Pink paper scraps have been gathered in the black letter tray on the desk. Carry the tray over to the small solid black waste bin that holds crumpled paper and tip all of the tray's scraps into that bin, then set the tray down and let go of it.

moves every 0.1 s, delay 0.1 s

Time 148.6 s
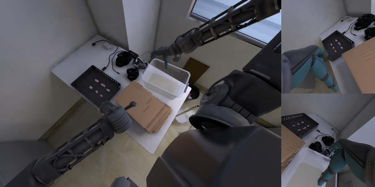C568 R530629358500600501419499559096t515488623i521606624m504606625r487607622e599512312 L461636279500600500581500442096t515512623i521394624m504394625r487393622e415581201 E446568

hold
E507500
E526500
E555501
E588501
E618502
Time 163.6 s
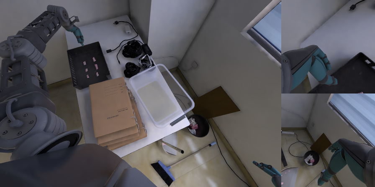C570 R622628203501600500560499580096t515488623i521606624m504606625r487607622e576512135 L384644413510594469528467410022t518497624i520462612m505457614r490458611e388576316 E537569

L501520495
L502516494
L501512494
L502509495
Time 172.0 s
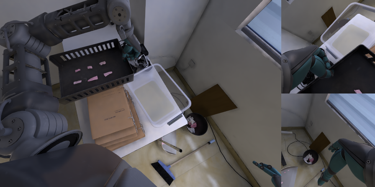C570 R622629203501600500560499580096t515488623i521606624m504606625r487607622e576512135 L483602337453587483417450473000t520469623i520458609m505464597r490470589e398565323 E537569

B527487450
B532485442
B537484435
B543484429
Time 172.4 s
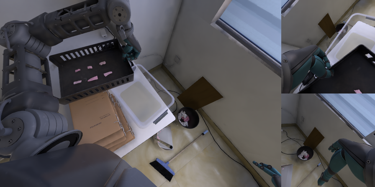C570 R622629203501600500560499580096t515488623i521606624m504606625r487607622e576512135 L483602337453587483417450473000t520469623i520458609m505464597r490470589e398565323 E537569

Lm501502499r501497504 B548485423
Lm502502499r501496506 B552486419
Lm503503499r500494508 B554488415
Lm503505499r499495508 B557491413
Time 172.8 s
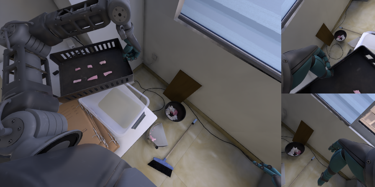C570 R622629203501600500560499580096t515488623i521606624m504606625r487607622e576512134 L483602337453587483417450473000t520469623i520458609m506464596r491466594e398565323 E537569

Lm502506499r499498505 B559495412
Lm499507499r500502498 B559499412
B558502413
B556505415
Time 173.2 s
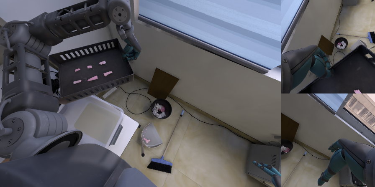C570 R622629203501600501560499580096t515488623i521606624m504606625r487607622e576512134 L483602337453587483418450473000t520469623i520458609m506465596r491466596e398565322 E537569

B553508418
L499499500499500501500m499502500r500504495 B548511422
L499499500 B544513428
Lm499503500r500503495 B539513434
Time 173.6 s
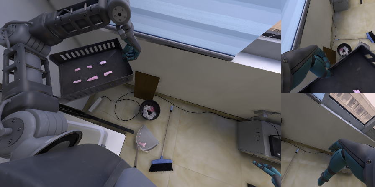C570 R622629203501600501560499580096t515488623i521606624m504606625r487607622e576512134 L483602337454587483417451473000t520469623i520458609m505464596r490467593e398565322 E537569

Lr500504495 B534513441
Lm499505500r501504495 B528513449
Lm500506500r501503497 B522512457
B517509466
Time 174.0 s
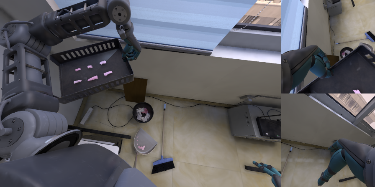C570 R622629203501600500560499580096t515488623i521606624m504606625r487607622e576512134 L483602337454587483417451473000t520469623i520458609m505464596r491471588e398565322 E537569

Lm501502500r500497504 B512507475
Lm502503499r499495507 B507504485
Lr499493510
Lm502505499r498492511
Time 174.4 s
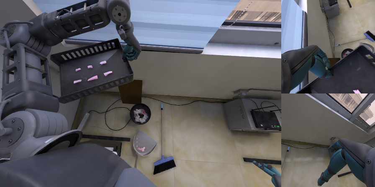C570 R622629203501600500560499580096t515488623i521606624m504606625r487607622e576512135 L483602337454587483417451473000t520469623i520458609m506464596r491467592e398565322 E537569

Lm501506499r499494509
Lm500507499r500500501
hold
hold
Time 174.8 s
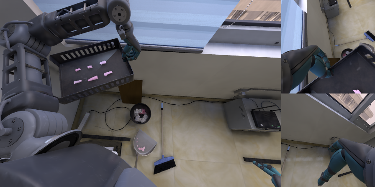C570 R622629203501600500560499580096t515488623i521606624m504606625r487607622e576512135 L483602337454587483417451473000t520469623i520458609m506465596r490463599e398565322 E537569

hold
L513510493500503501500
L527521487500507501500
L538531480500510501500
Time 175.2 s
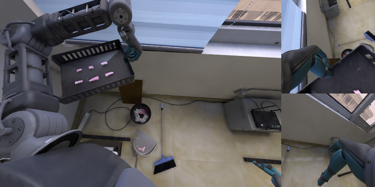C570 R622629203501600500560499580096t515488623i521606624m504606625r487607622e576512135 L488606334454587485416451477000t520469623i520458609m506465596r490464598e402566324 E537569

L541533478500511500500
L541536475500512500500m499501500r501504494
L540536475500512499500m498502500e535511509
L540536474500512499500e536513507
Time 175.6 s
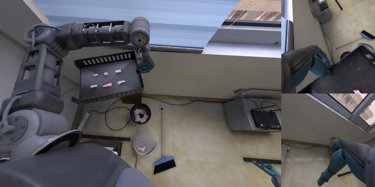C570 R622629203501600500560499580096t515488623i521606624m504606625r487607622e576512135 L504621325453588493412453490000t520469623i520458609m505464596r491465595e415571328 E537569

L540536474500511499500m498504500r500505494e538514505
L539537472500511499500m500505499r500506492e539517503
L538538472500511499500m501507499r500507491e538517501
L536538472500511498500e536517499
